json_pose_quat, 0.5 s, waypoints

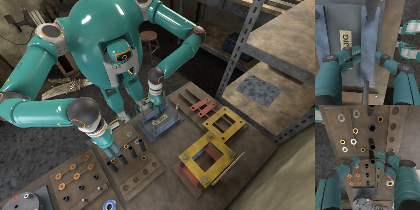R 508 -273 170, 0 0 -100, 100 -1 0, 33, tips 0 -26 145, 12 25 146, -12 25 147. L 402 -3 25, 4 -14 -99, -100 0 -5, 25, tips 0 23 145, 12 -20 146, -12 -20 146. Base. Camera 794 -251 705, -49 34 -80, 62 79 -5
{"right": {"position": [0.508, -0.273, 0.170], "rotation": [0.001, -0.709, -0.705, -0.001], "gripper": 0.033, "thumb": [0.000, -0.026, 0.145], "index": [0.012, 0.025, 0.146], "middle": [-0.012, 0.025, 0.147]}, "left": {"position": [0.402, -0.003, 0.025], "rotation": [0.035, 0.704, -0.706, 0.067], "gripper": 0.025, "thumb": [0.000, 0.023, 0.145], "index": [0.012, -0.020, 0.146], "middle": [-0.012, -0.020, 0.146]}, "base": [0.000, 0.000, 0.000]}

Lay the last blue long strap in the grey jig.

{"right": {"position": [0.508, -0.273, 0.169], "gripper": 0.034, "middle": [-0.012, 0.025, 0.146]}, "left": {"position": [0.402, -0.002, 0.025], "gripper": 0.033, "thumb": [0.000, 0.026, 0.144], "index": [0.012, -0.023, 0.147], "middle": [-0.012, -0.026, 0.146]}}
